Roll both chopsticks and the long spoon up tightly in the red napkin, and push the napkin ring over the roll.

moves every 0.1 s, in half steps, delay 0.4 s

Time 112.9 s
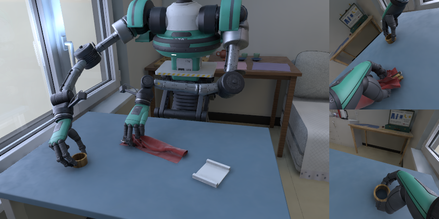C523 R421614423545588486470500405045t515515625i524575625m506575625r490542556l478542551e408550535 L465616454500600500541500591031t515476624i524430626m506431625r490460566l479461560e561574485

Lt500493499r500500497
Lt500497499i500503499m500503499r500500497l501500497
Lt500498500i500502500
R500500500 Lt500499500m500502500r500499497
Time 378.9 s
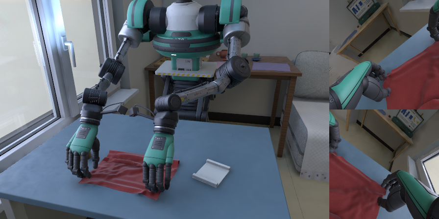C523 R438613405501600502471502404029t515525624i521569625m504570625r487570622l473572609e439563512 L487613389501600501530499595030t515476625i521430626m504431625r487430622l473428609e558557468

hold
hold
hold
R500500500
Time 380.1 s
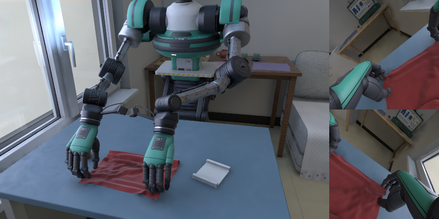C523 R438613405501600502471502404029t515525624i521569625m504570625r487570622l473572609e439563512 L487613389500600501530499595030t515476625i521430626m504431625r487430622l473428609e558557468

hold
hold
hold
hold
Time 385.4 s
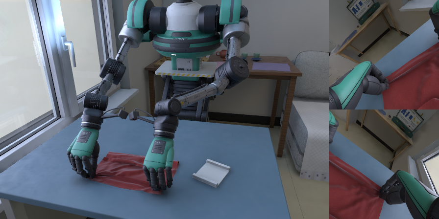C523 R438617405501600502471502404000t514540625i519551626m504550626r487547621l472548610e440564512 L487615390500600501530499595000t514461625i517449626m504451626r487453622l472451609e559558468

R508472514
R504484509 L500500500
R501494502
hold
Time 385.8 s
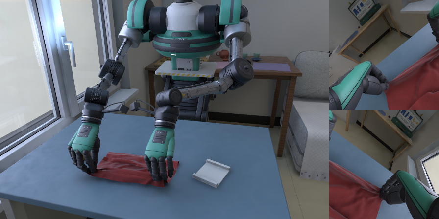C523 R439611407501600502470502404000t514540625i519551626m504550626r487547621l472548610e438565515 L487608393500600501530499595000t514461625i517449626m504451626r487453622l472451609e563559468

hold
hold
hold
hold
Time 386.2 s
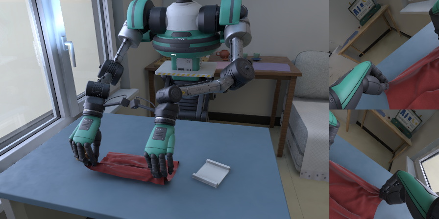C523 R440608408501600502470502404000t514540625i519551626m504550626r487547621l472548610e437565515 L487608393500600501530499595000t514461625i517449626m504451626r487453622l472451609e563559468

hold
R505470509499500498500 L504470511501500504500
R509442518498500494500 L511442524502500506500
R515440533 L517440539
R520456548 L521456550501500502500
R524476564501500497500 L523472562501500502500
R525490572 L527488571e552518519
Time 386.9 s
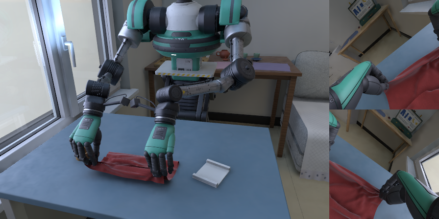C523 R440604409502600501471502404000t514540625i519551626m504550626r487547621l472548610e435565517 L488604394499600501530499595000t514461625i517449626m504451626r487453622l472451609e566559468

R525506572 L526506574
R523520568 L522520571
R521534562 L519532563
R517538551 L517538551
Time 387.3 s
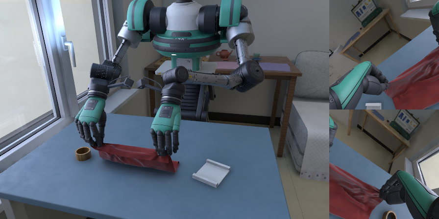C523 R445596420504600501470502404000t514540625i519551626m504549626r487547621l472548610e432569526 L492595406497600501530500595000t514461625i517449626m504451626r487453622l472451609e576563471

R514542542e493512543 L514544544
R512546536 L512546536
R509544531 L509544529
R507540525 L507540523
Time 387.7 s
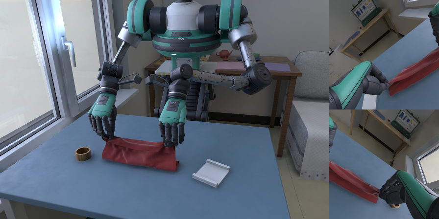C523 R450601435504600501470502405000t514540625i519551626m504550626r487547621l472548610e431574538 L497600421497600502530500595000t514461625i517449626m504451626r487453622l472451609e584568478

R506536517 L505536519
R504530511 L506530515
R503518507 L503518507
L501506502
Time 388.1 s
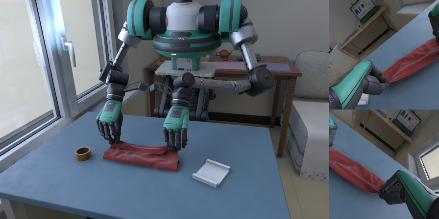C523 R452610442504600501470502405000t514540625i519551626m504550626r487547621l472548610e430576546 L500610428497600502530499595000t514461625i517449626m504451626r487453622l472451609e588572483

hold
hold
Rt503521491i501487495m500495497r500502500l500502500 Lt503478491i502513495m501505497r500498500l500499500
Rt502509496i502498499m500503499r500509501l499507500 Lt502490496i503503499m500496499r500492500l498493501
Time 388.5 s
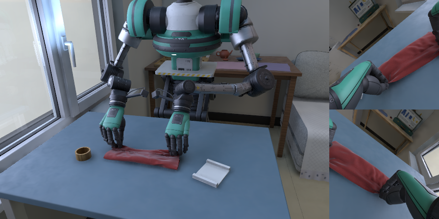C523 R453615444504600501470502405000t514540625i519551626m504550626r487547621l472548610e431577548 L500615430497600502530499595000t514461625i517449626m504451626r487453622l472451609e589573485

Rt501495499i501509500m500512500r500512500l499513500 Lt501505498i502490500m500487500r499485500l499486500
Rt500489500i499509499m500513500r500516501l500515500 Lt501509499i502486501m500484500r500484500l501488500
Rt500487500i499514499m500513500r500511500l501510500 Lt501511499i501488498l501490499
Rt500491501i500509500m500506500r500507500l500507500 Lt500508501i501491499l501493499
Rt500497500i500505500l501504500 Li501497500m500499500
Lt500500501
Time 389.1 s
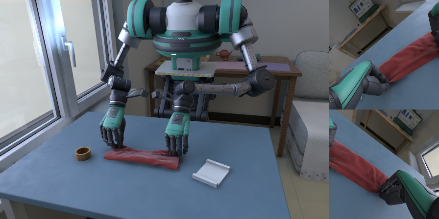C523 R453615444504600501470502405001t515539624i521555626m504556625r487556622l471557610e431577548 L500615430497600502530499595002t515462624i520446626m504444625r487443622l471442610e589573485

R501488502 L501488502
R501470504 L501468502e505492490
R500460500t500497500i500503500m500503500r500503500l500503500 L500460500t500503500i500497500m500497500r500497500l500497500e503488486
R499468496 L498466494
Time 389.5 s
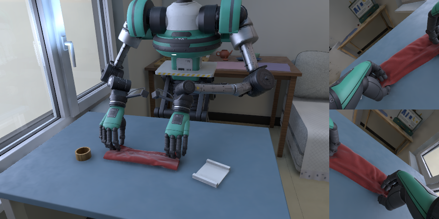C523 R453615444504600501470502405022t515528624i521565625m504565625r487565622l472567610e431577548 L500615430497600502530499595022t515472624i521435625m504435625r487435622l472433609e589573485

R498478488499500498500t500494500i500506500m500506500r500506500l500506500 L495478487501500502500t500504500i500496500m500496500r500495500l500496500
R497484480t500494500i500506500m500506500r500506500l500506500 L492486479501500504500t500506500i500494500m500494500r500494500l500494500
R495490474499500498500 L490492474500500504500t500504500i500497500m500496500r500496500l500496500
R493496475t500493500i500507500m500507500r500507500l500507500 L490496474t500508500i500492500m500492500r500492500l500493500
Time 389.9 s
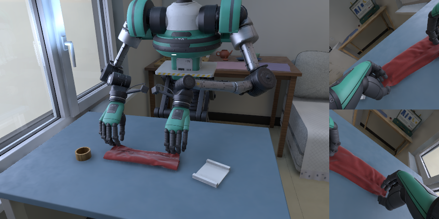C523 R453609444504600501470502405024t515527624i521566625m504566625r487567622l473569610e430576547 L500609430497600502530499595023t515472625i521434626m504434625r487434622l472431609e589571482

R493500477497500499500t500496500i500504500m500504500r500504500l500504500 L491498476501500502500t500502500i500498500m500498500r500498500l500498500
R495500474497500497500t500491500i500508500m500508500r500508500l500508500 L490500474501500504500t500507500i500493500m500493500r500493500l500494500
R495504476t500497500i500503500m500503500r500503500l500503499 L491504476500500504500t500502500i500498500m500498500r500498500l500498500
R496512482t500492500i500507500m500508500r500508500l500506500 L493512481t500507500i500493500m500493500r500493500l500493500
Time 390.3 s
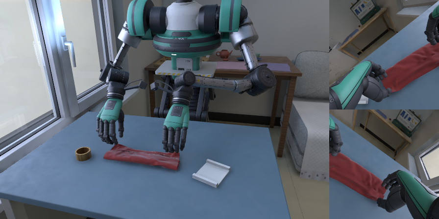C523 R452607440505600501470502404036t515521624i521573625m504573625r487573622l473575610e430575542 L498606426494600502530500595034t515478625i521429626m504428625r487428622l472426609e587570480

R496522491t500494500i500506500m500506500r500506500l500506500 L496522489t500509500i500492500m500492500r500492500l500492500
R499532496 L499534496
R500530500 L500530500
L500514500
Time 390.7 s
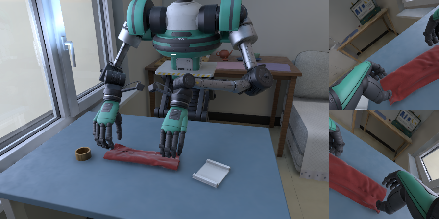C523 R451607435507600500471502404050t515514624i521580625m504580625r487580622l473582609e431575539 L496607420492600503530500595046t515483625i521423626m504423625r487422622l472421609e584569479

L500502500l501499500
hold
R500500500
R500502500t500501500i500499500m500499500r500499500l499502499 L500502500t500499500m500501500r500501500l500502500
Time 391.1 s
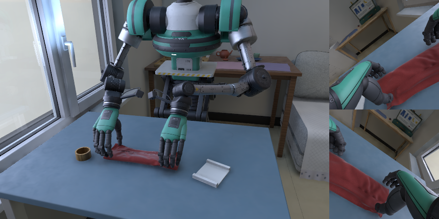C523 R450613434507600500471502404061t515509624i521585625m504585625r487585622l472588610e432576540 L496613419492600503530500595061t515492625i521415626m504415625r487415622l472413609e584570480

R500508500 L499506498t501492500i499504500m500502500
R500512500t500504500i500498500r500498500l500497500 L499510498501500502500t500497500i500502500r500502500l500502500
R499512498t501508500i500496500m500499500l500498499 L499510498t500495500i500503500m500502500
R501508497t500502500i500499500r500496500l500500499 L499508498t500502500i500500499m500501500
R502504499t500499500m500499500r500499500l500501499
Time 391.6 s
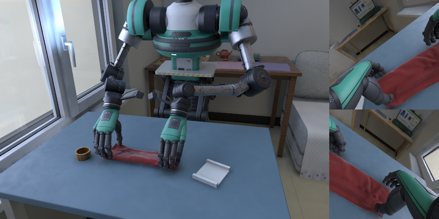C523 R450614434507600499471501404061t515509624i521585625m504585625r487585622l472588610e433576540 L496613419492600502530500595062t515492625i521415626m504415625r487415622l473413609e584571480

Li500499500
hold
Rr500501500
Rt500499500
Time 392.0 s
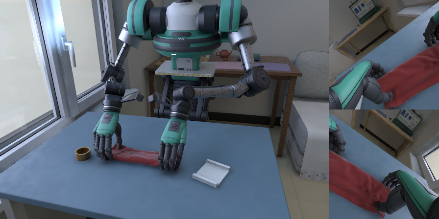C523 R450616433507600499471501404054t515514624i521582625m504584625r487582622l473585610e433576540 L496615419491600503530500595055t515488625i521418625m504417625r487416622l473414609e583571481

hold
R500502500 L500502500
R500504500 L501504502
R500506500 L501504502
L500502500
R501504502
L500502500
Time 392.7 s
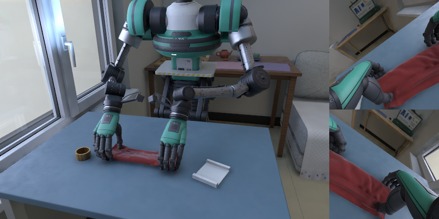C523 R450616433507600499471501404057t515511624i521583625m504584625r487583622l473585610e433576540 L496616419491600503530500595057t515489625i521417626m504417625r487416622l473414609e583571481

hold
Rm501499500
Rt500505500i500495500m500495500r500495500l500497500 Lt500496500i500505500m500505500r500505500l500506500
hold
Ri500495500r500495500l500497500 Lr500505500l500505500
Rt500504500i500495500m500495500r500495500l500497500 Lt500496500i500505500m500505500r500505500l500505500
Rt500504500i500495500r500495500 Li500505500m500505500r500506500l500506500
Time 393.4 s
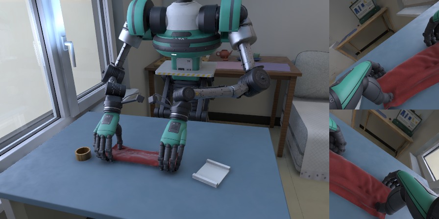C523 R450617433506600499471501404057t515511624i521583625m504583625r487583622l473585610e433576540 L496616419491600502530500595057t515489625i521417626m504417625r487416622l473414609e583571481

Rt500504500m500496500r500495500l500497500 Lt500496500i500505500r500506499
Rt500504500i500496500m500496500r500494500l500497500 L500502500t500496500i500506500m500505501r500506499l500505500
Rt500504500i500496500m500496500r500494500 Lt500495500i500506500r500506500l500505500
Rt500504500i500496500m500496500r500494500l500497500 Lt500494500i500506500m500505500l500505500
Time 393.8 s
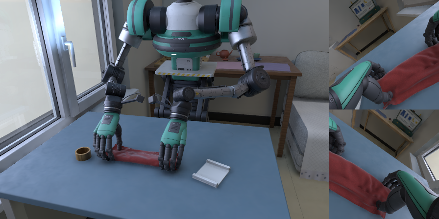C523 R450617433506600499471501404046t515516624i521576625m504579625r487577622l473581610e433576540 L496616419491600502530500595047t515485625i521423626m504422625r487423622l473422609e583571481

Rt500504500i500496500m500496500r500494500l500497500 Lt500494500i500506500m500506500r500505500l500505500
Rt500504500i500496500m500496501r500494500 Lt500494500i500506500m500506500r500506500l500505500
Rt500505500i500496500m500496501r500494500l500497500 Lt500494500i500506500m500505500r500506500l500505500
Rt500505500i500496500m500496500r500494500l500497500 Lt500493500i500506500m500506500r500505500l500505500
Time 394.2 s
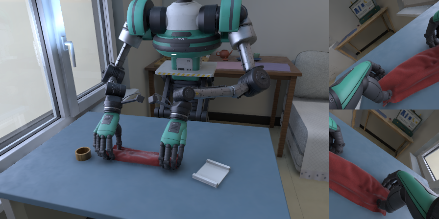C523 R450617433506600499471501404038t515520624i521571625m504575625r487570622l473578610e433576540 L496616419491600502530500595037t515481625i521431626m504427626r487430622l473429609e583571481

Rt500505500i500496500m500495500r500494500l500496500 Lt499493500i500507500m500506500r500506500l500505500
Rt500505500i500496500m500495500r500494500l500496500 Lt499493499i500507500m500505500r500506500l500505500
Rt500505500i500495500m500495500r500494499l500496500 L500502500t500492499i500507499m500506500r500506500l500505500
Rt500506500i500495500m500495500r500494499l500495500 Lt500491499i500508499m500506500r500506500l500505500
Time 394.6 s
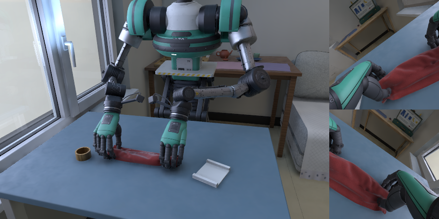C523 R450617433506600499471501404029t515524625i521567625m504571625r487563622l472574610e433576540 L496616419491600502530500595024t516475625i521437626m504433625r487437622l473435609e583571481

Rt500506500i500494500m500495500r500494500l500495500 Lt500497499m500506500r500506500l500505500
Rt500503499i500493500m500494500r500495500l500494499 Li499504499m500506499r500507499l500505500
R498504501i500492499m500494499r500495500l500494499 L500502500m500507499r501507499l500505500
R499504503i500497499m500493499r500496500l501494500 Lm500507499r501506499l500505500
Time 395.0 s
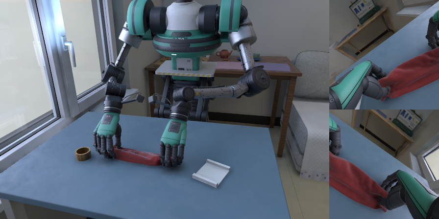C523 R451617433507600499471501404022t515527625i521563626m504566625r487555622l472569610e433576540 L496616419491600503530500595015t515471625i521442627m504440626r487443622l472441609e583571481

Rm500493499l501495500 Lm500507499l500505500
Rm500493499l501495500 Lt500493499m500508499
Rt500508499i500495499m500498499r500505500l500495500 Lm500508499
R500502500t500512497i500493498m500499498 Lt500490498i500504499m501502499
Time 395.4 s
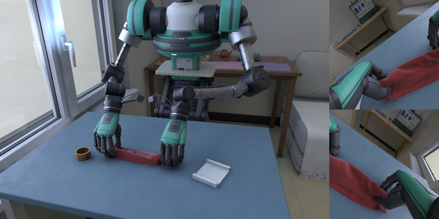C523 R450616433507600499471501404021t515525625i521559627m504562626r487549622l472562609e433576540 L496615419491600503530500595015t515474625i521445626m504444626r487448623l472447609e583571481

Rt501514497i500493498m500498498r500504500l500497500 Lt501485497i500507498m501503498
Ri500492498 Lt501484496i500507498m501503497
hold
Lm500504498
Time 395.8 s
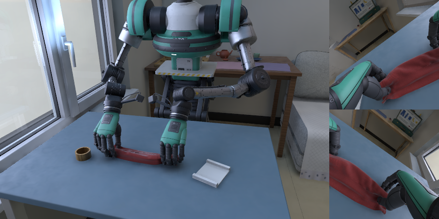C523 R450616434507600499471501404017t515526625i521558626m504559626r487550622l472556609e433576540 L496615419491600503530500595011t515473625i521445626m503449627r488452622l472451609e583571481

Rm501498500r500499500
Rt500508498l500499500
Ri499494498
Rt500509498
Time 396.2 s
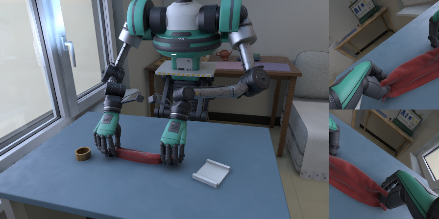C523 R450616434507600499471501404010t516532624i521556626m504558624r487552622l472554609e433576540 L496616419491600503530500595006t515470625i521448625m504448626r488452622l472451609e583571481

Rr500499500
Rm500498499
Rl500499500
Ri500493498
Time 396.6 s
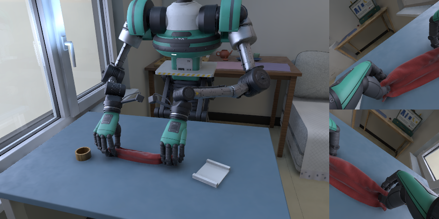C523 R450616434507600499470501404009t515532624i521556626m504557625r487551622l472553609e433576540 L496616419491600503530500595006t515470625i521448625m504448626r488452622l472451609e583571481

hold
hold
R500504500t501509498
Rm500498500r500499500
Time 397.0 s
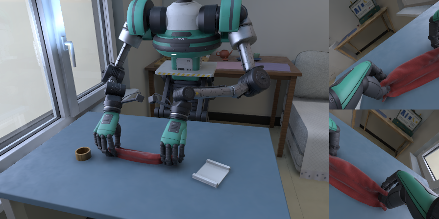C523 R450616434507600499471501404009t515532624i521555626m504557625r487551622l472552609e433576540 L496616419491600503530500595006t515470625i521448625m504448626r488452622l472451609e583571481

hold
Rt501510497
Ri499493498m500498499l501499500
hold
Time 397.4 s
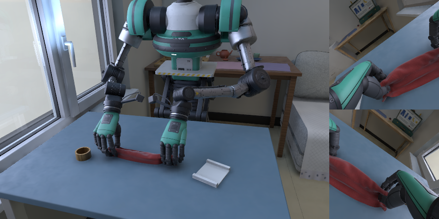C523 R450616434507600499470501404008t515532624i522555626m504557625r487550622l472552609e433576540 L496616419491600503530500595006t515469625i521448625m504448626r488452622l472451609e583571481

hold
hold
hold
R501498502498500501500 L499494498
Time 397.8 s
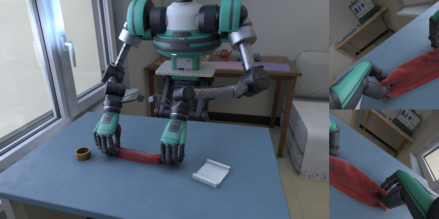C523 R450616434507600499470501404008t515533624i521555626m504556625r487550622l472551609e433576540 L496616419491600503530500595006t515469625i521448626m504448626r488452622l472451609e583571481

R503490501496500500500 L497486499
R502478499492500501500 L497476499494500500500
R500470500489500504500 L498470501486500503500
R500466500485500506500 L501468502485500506500
R502468499484500504500 L500470500487500505500
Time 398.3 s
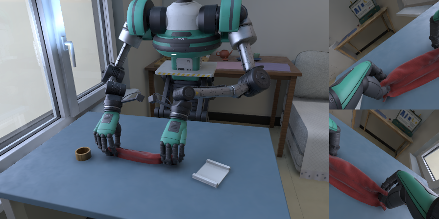C523 R451615434507600498470500404006t515534624i521554626m504556625r487550622l473551609e433576541 L496614419491600503530500595006t515469625i521448626m504448626r488452622l472451609e583571481

R502480499490500502500 L499482498491500504500
Lt501488497
hold
hold
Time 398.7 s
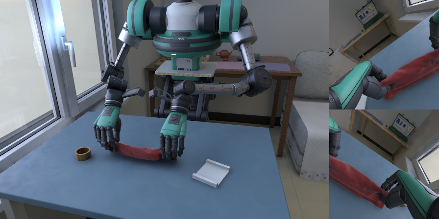C523 R451609433504599488471489405005t515535624i521554626m504556625r487550622l473551609e432577544 L495608418489599493530510595006t515469625i521448626m504448626r488452622l472451609e586571481

hold
hold
hold
hold
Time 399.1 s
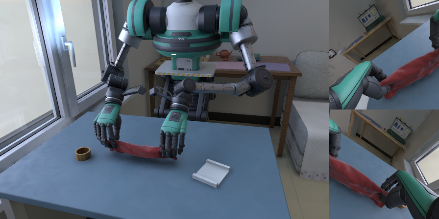C523 R450608433503599486470488405005t515535624i521554626m504556625r487550622l473551609e432577544 L495607418488599491530512595006t515469625i521448626m504448626r488452622l472451609e586571482

R499484498487500505500 L499482498486500503500
R499466498473500508500 L499466498473500508500
R500460500469500509500 L499462498469500509500
R499462498467500510500 L499464498469500509500
